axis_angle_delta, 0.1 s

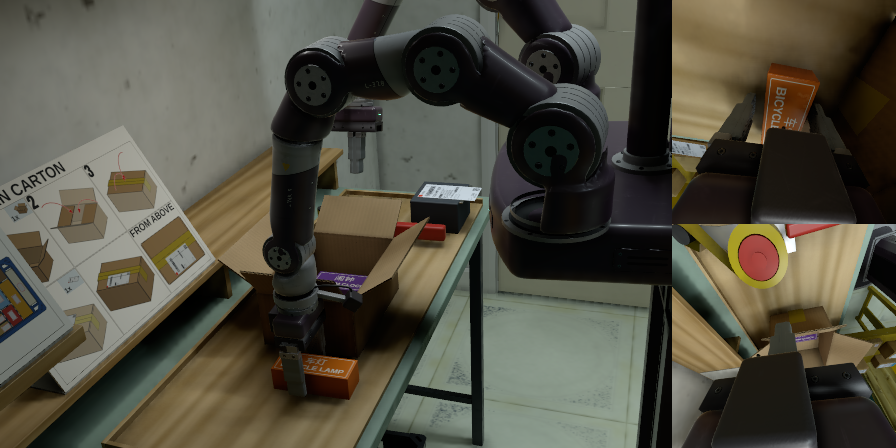R 453 -319 212, 2 26 -97, -99 11 1, 0. L 436 135 34, -1 0 -100, -7 -100 0, 77. Base. Camera 69 1061 740, 28 -87 -41, -96 -26 -9

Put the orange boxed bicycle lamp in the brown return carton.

right position: 0.0 0.0 0.0
left position: 0.0 0.0 0.0; rotation: 0.93 -0.36 -0.03 0.3
base: 0.0 0.0 0.0
